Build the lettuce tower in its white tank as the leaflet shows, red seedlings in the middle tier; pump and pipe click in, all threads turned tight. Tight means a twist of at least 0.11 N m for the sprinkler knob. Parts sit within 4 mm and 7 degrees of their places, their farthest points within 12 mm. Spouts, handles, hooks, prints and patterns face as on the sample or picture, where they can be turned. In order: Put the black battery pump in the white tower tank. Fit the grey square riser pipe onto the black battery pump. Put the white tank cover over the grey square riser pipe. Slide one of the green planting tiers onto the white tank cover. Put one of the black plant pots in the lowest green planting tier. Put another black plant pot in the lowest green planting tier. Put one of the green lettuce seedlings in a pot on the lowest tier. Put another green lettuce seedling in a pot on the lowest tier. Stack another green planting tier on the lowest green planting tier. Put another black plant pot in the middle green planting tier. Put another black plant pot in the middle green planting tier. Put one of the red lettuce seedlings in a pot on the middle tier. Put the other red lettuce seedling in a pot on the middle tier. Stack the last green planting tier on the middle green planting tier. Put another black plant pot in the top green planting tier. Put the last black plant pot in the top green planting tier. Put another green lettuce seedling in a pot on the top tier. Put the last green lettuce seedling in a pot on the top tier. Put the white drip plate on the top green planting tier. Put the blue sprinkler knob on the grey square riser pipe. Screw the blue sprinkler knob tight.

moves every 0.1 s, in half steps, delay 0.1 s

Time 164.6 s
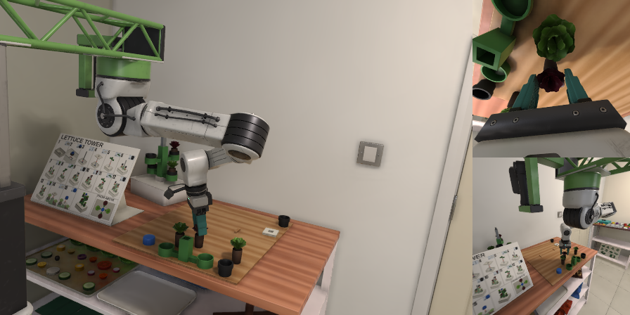C512 R481619531516598506465500594048e508527462

R500500500500500500496
hold
hold
R500486500
R500468500
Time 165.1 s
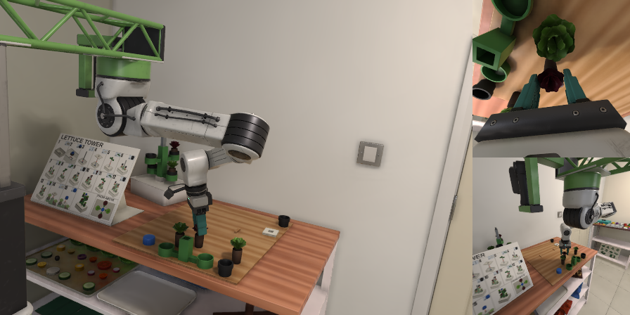C512 R481619531516598506465500594044e508527462

R497444505
R491426513
R480418532e511452537
R468420553e523464568
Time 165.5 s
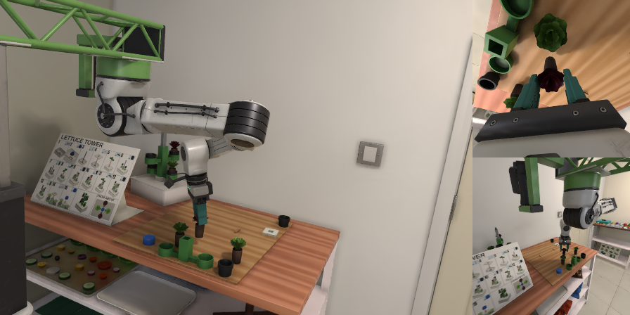C512 R480609533516598506466500594045e508518463

R459428569e530472600
R453434574e527478617
R450440577
R450444582
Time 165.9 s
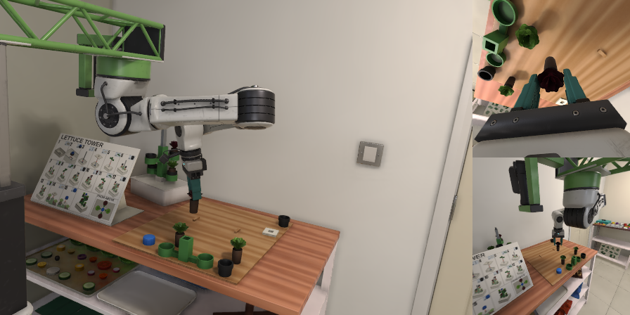C512 R471591548516598506466500594045e514510488

R448450584
R448452584
R447454585
R447456585
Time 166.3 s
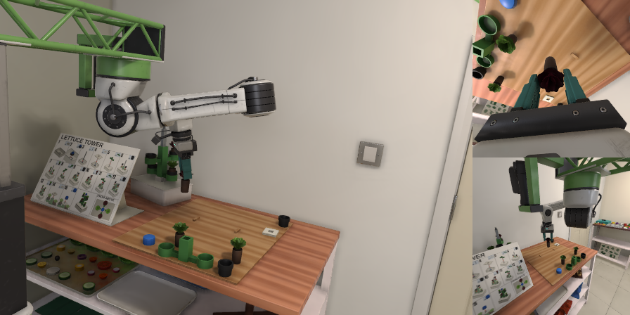C512 R461582563516598506466500594045e514506509

R447458585
R446460587500500500500
R445462588
R445464588
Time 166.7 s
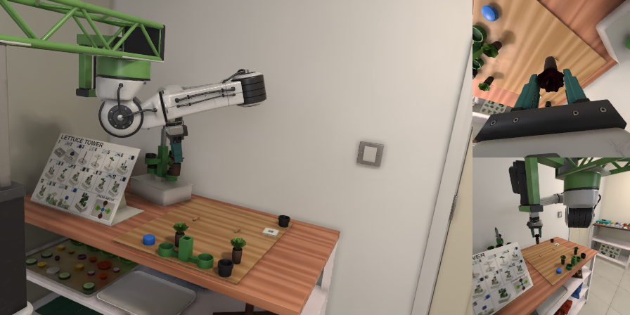C512 R448571584516599505466501594045e505500538

R446466587
R447468590
R445472588
R444474590
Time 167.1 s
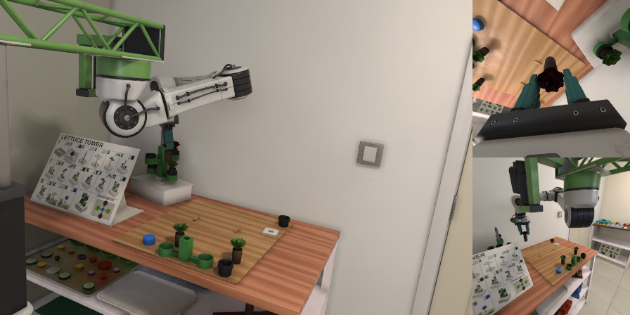C512 R437564603516599505466501594045e493498556

R444478590
R444482590
R443488592
R443496592
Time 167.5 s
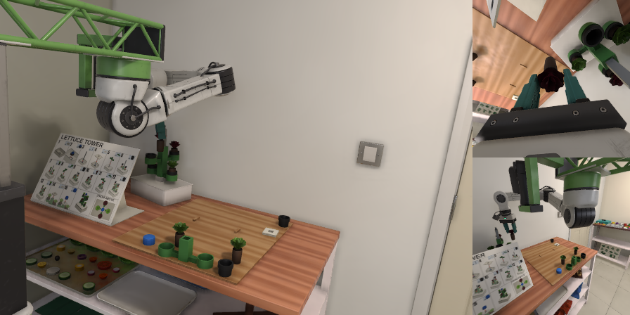C512 R424560623516599505466501594045e478498571

R447512585
R455526574
R474534548
R489532522
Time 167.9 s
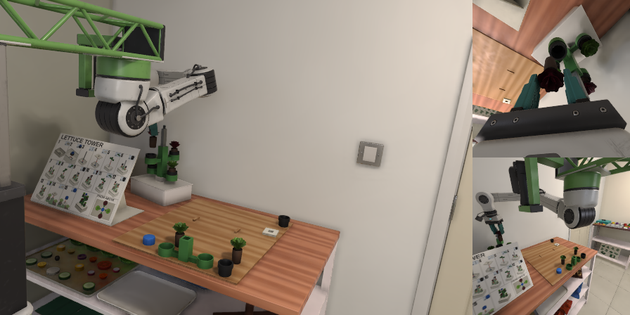C512 R414563640516599505466501594045e465503582

R498520506
hold
hold
hold
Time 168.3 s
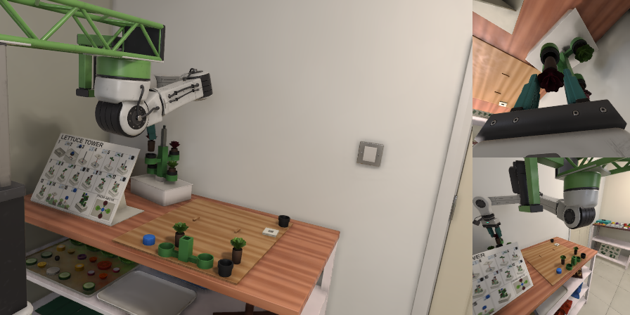C512 R413567641516598506465500594045e464504582

R501510498
R501520498
R500530500
R500534500
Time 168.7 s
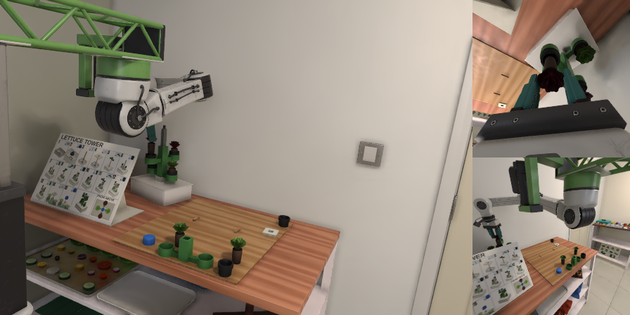C512 R413571641516598506466500594045e465506583

R500534500
R501530498
R500522500
R500516500
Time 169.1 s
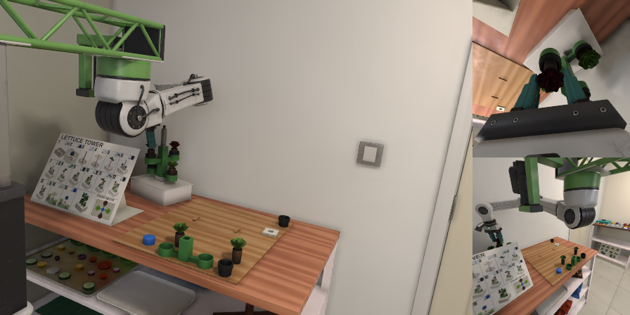C512 R413577641516598506465500594045e465509583

R498510499
hold
hold
hold
R501500498499500502515
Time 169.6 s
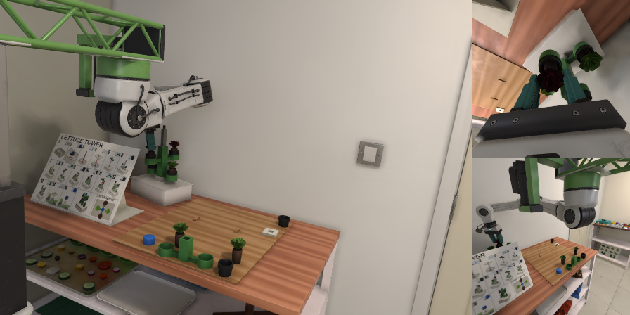C512 R413578641516598506465500594045e465510584

hold
R500500500500500500500
R500500500
hold
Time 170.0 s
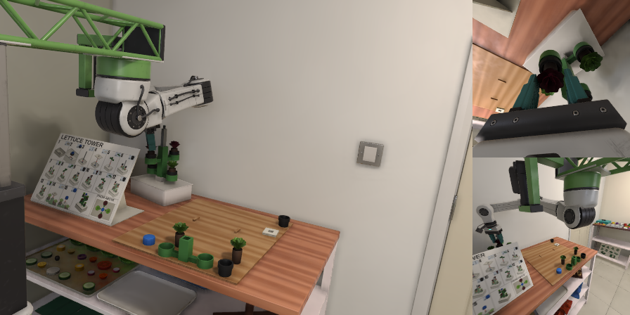C512 R413578641516599506465500594052e465510583

hold
hold
hold
hold
